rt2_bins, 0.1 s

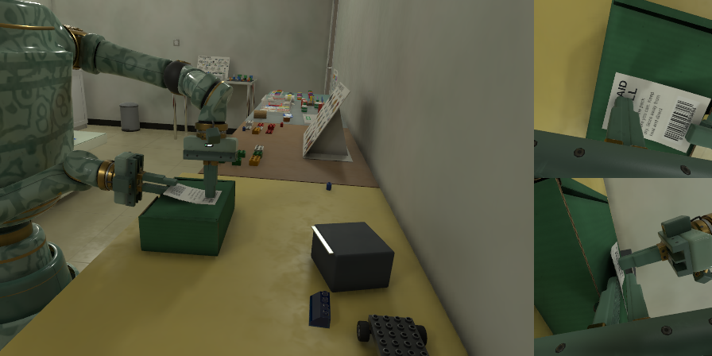R 451 -18 875, 99 2 -11, 11 1 99, 10. L 542 -19 871, 1 -13 -99, -100 -6 0, 0. Base. Camera 731 -756 1176, -8 94 -33, 99 10 5

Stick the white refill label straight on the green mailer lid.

0 128 128 128 128 128 128 231 128 128 128 128 128 128 255 128 128 128
